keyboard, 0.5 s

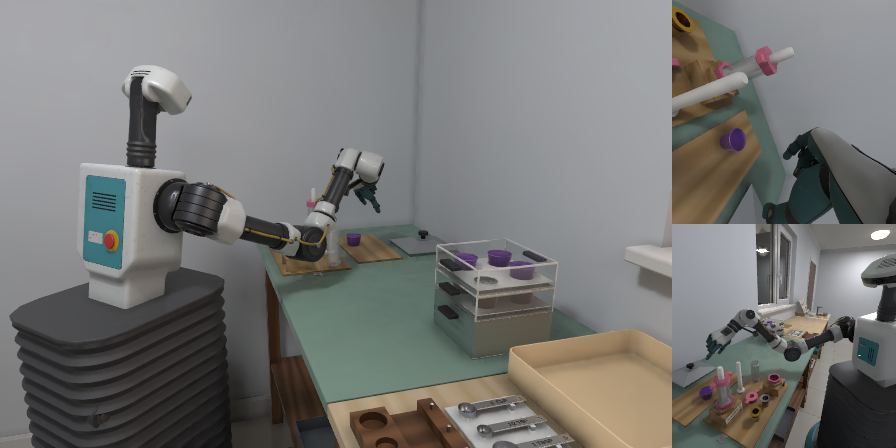R 112 354 1616, 40 83 39, -51 -16 85, 41, tips 15 8 125, 15 85 125, 6 44 74, -10 40 66, -21 39 59. Base. Camera 521, 0 25 97, 100 1 0

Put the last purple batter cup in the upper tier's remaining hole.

> a41 f52 w54 k3 q19 l5
